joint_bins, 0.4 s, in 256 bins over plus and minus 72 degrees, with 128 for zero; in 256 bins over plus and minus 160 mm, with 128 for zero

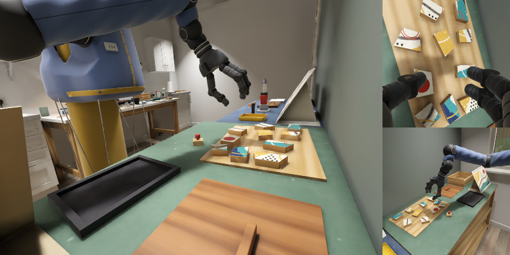R joints 66 42 -61 116 -84 -32 171, 794 -133 184, 48 21 -85, 84 -37 38, 62, tips 0 -43 176, 15 41 178, -15 41 178. Torso joints 725. Camera 929 -769 242, -43 87 -25, 90 42 -7

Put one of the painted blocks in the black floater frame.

149 119 101 114 131 132 130 104 128 128 128 128 128 128 128 128 128 126
